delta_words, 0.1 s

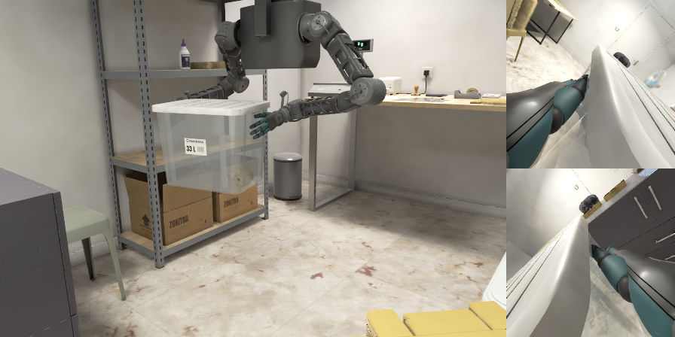R -289 228 1788, 70 30 -65, -70 11 -71, 30, tips 54 104 75, 26 143 97, 4 154 102, -18 145 98. L -17 230 1654, -94 29 17, 14 -12 98, 28, tips 54 -106 72, 26 -144 96, 4 -153 101, -18 -145 98. Base. Camera 1101, 0 24 97, 100 2 0

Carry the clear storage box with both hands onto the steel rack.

R right 12 up 16 near 6 ccw 4 tipleft 3 open 20t519480510i500500500m500500500r500500500 L left 10 up 18 away 6 tipnear 2 cw 3 tipright 2 open 20t522520511i500501501m499500500r500499499 B500500500
